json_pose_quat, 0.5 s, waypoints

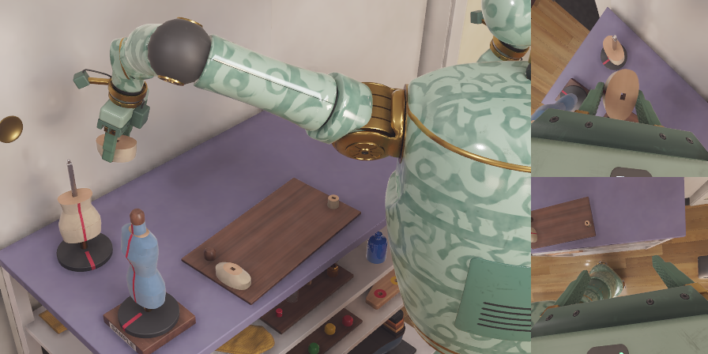R 411 18 323, 21 32 -92, 84 -54 0, 110. L 213 704 281, 7 27 -96, 97 -23 0, 53. Base. Camera -1026 291 1173, 79 8 -60, 10 -99 0
{"right": {"position": [0.411, 0.018, 0.323], "rotation": [0.093, -0.860, -0.470, -0.175], "gripper": 0.110}, "left": {"position": [0.213, 0.704, 0.281], "rotation": [0.087, -0.776, -0.615, -0.111], "gripper": 0.053}, "base": [0.000, 0.000, 0.000]}

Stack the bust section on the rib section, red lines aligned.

{"right": {"position": [0.412, 0.018, 0.323], "rotation": [0.094, -0.860, -0.470, -0.175]}, "left": {"position": [0.206, 0.776, 0.292], "rotation": [0.123, -0.553, -0.820, -0.082], "gripper": 0.051}}
